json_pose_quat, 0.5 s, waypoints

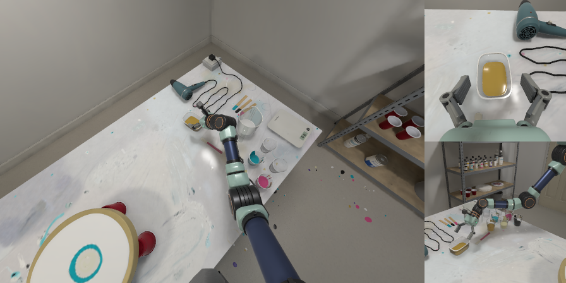R 602 -269 84, 78 9 -62, 12 -99 0, 96. Base. Head -44 67. Camera 242 -41 746, 28 -27 -92, -70 -72 0
{"arm": {"position": [0.602, -0.269, 0.084], "rotation": [0.024, -0.898, -0.053, -0.437], "gripper": 0.096}, "base": [0.000, 0.000, 0.000], "head": [-0.769, 1.168]}

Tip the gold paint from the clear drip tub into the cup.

{"arm": {"position": [0.622, -0.264, 0.054], "rotation": [0.031, -0.897, -0.067, -0.437]}, "head": [-0.770, 1.167]}
